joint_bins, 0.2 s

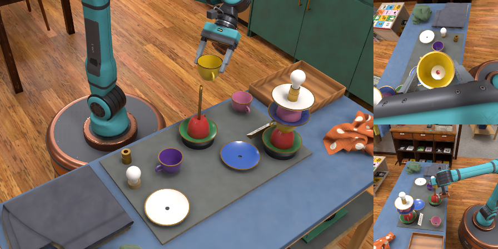R joints -32 -3 93 -43 91 -89, 617 169 298, 34 -59 -73, -86 -50 0, 77. Camera 1503 -449 1022, -63 39 -67, 50 87 3

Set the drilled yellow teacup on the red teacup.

134 129 129 129 127 131 156
